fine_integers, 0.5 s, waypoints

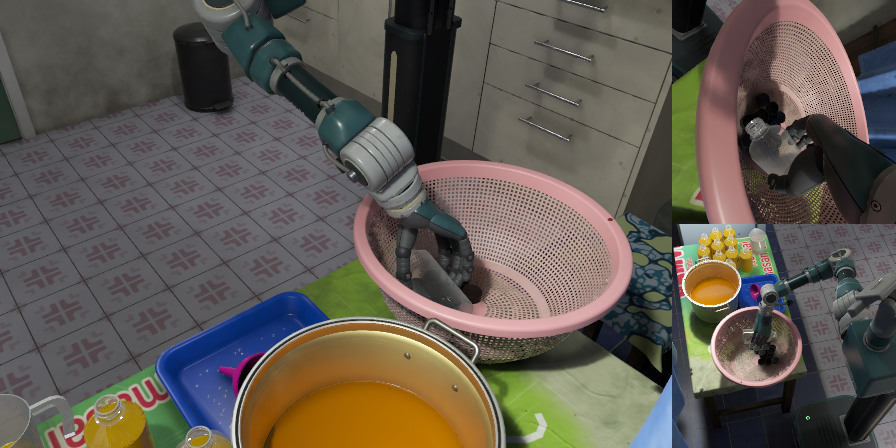R 324 -390 88, 27 -22 -94, 14 97 -19, 59, tips 15 15 124, 20 91 127, 4 86 126, -12 85 122, -28 87 109. Camera 744 -883 670, -63 49 -60, 61 79 0
32425,-39033,8798,1539,28307,-3040,5903,1518,1459,12446,2038,9080,12677,393,8644,12577,-1227,8538,12163,-2773,8719,10881

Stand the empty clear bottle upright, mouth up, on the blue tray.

31170,-38880,19836,8941,27594,2030,4499,1405,2475,12340,2041,9144,12681,447,7560,12451,-1235,8597,12161,-2773,8724,10879
